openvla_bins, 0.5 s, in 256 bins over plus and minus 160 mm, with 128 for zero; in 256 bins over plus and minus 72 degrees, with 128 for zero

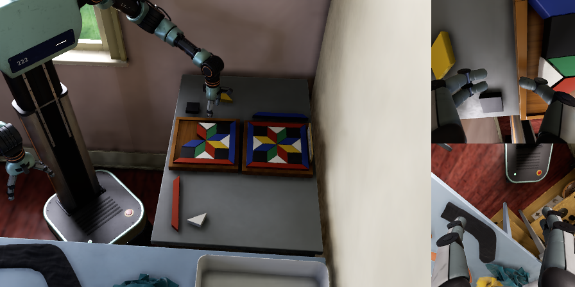R -629 137 1521, 1 65 76, 72 -53 45, 126, tips 0 -75 146, 12 74 147, -12 74 147. L -11 -146 1925, 1 66 75, -24 73 -64, 48, tips 0 33 129, 12 -32 131, -12 -32 131. Base. Camera 1402, -1 -66 -75

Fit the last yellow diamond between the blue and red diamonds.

128 128 128 128 128 128 255 128 128 128 128 128 128 128 128 128 158 77 184 128 149 151 98 128 128 128 128 128 128 128 128 128 128 128 128
